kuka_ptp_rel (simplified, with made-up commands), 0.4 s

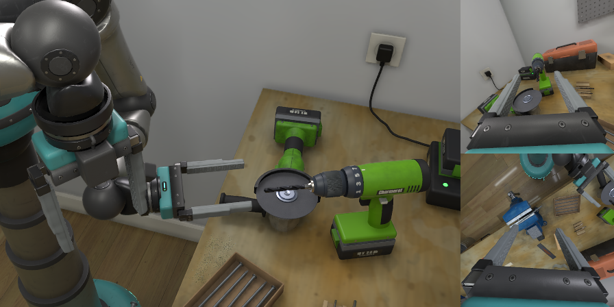R joints 111 12 -90 82 -70 97 -108, 399 33 407, 0 0 -100, 0 100 0, 80. L joints -10 20 -34 119 -81 -101 -110, 311 298 221, 47 88 0, 86 -46 -21, 72. Torso joints 366. Camera 774 -69 859, -58 43 -69, 59 81 1

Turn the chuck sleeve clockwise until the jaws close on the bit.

R: PTP_REL {A1 0.08, A2 -0.02, A3 0.05, A4 -0.07, A5 0.07, A6 0.09, A7 -0.03}
L: PTP_REL {A1 -0.98, A2 -2.14, A3 0.00, A4 1.16, A5 -2.49, A6 0.65, A7 -1.71}
SET_torso({t1 -0.9})
